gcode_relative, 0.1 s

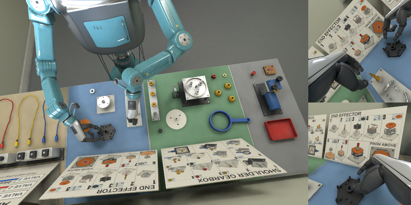R 630 -139 883, 5 67 -74, 100 -7 0, 18, tips 15 23 124, 15 70 125, 6 44 75. L 584 61 939, 0 1 -100, -97 23 0, 27, tips 15 -26 124, 21 -68 125, 4 -68 125. Base. Camera 817 157 1734, -33 1 -94, 17 98 -5

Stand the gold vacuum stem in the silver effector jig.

T1 G91 G1 X-3.9 Y3.4 Z-7.0 A0.0 B0.0 C0.0 S18.4
T2 G91 G1 X-0.7 Y-4.9 Z-6.2 A0.0 B0.0 C0.0 S27.5
